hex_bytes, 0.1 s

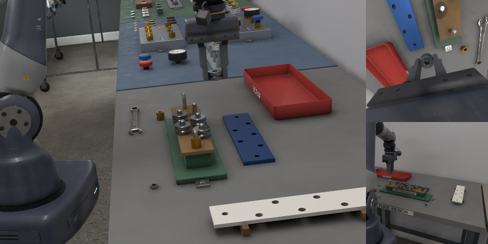R 38 347 1276, 0 100 0, -100 0 -10, 31. Base. Camera 454, -3 34 94, 100 9 0

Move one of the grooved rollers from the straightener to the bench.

7AB7C58FB800800800FE9800800800
